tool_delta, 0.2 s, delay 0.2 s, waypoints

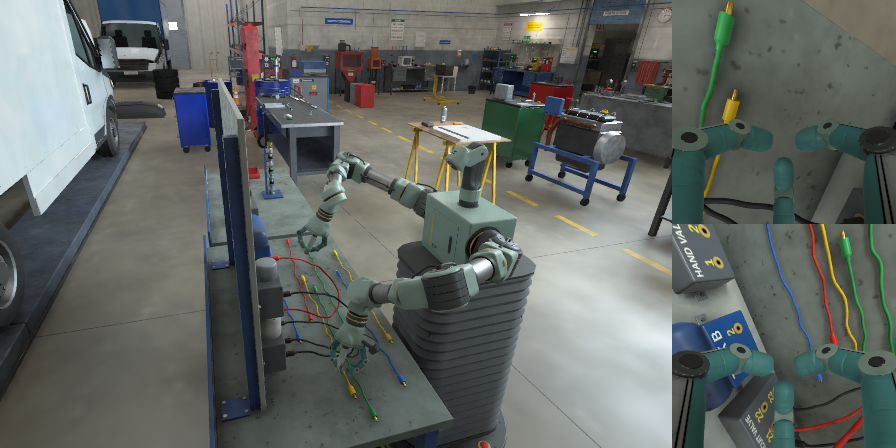R -99 724 1344, -41 91 1, 75 35 -56, 20, tips 0 -18 132, 15 9 132, -15 9 132. L 29 870 890, -25 92 -29, -32 -36 -88, 22, tips 0 19 132, 16 -9 132, -16 -10 132. Base. Camera 973, 1 42 91, 100 -1 0

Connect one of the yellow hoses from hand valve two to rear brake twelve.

R597476606501524535503t500499501i502501501m498501501 L520474521505527460501t500500500i500500500m499499500 B500501500
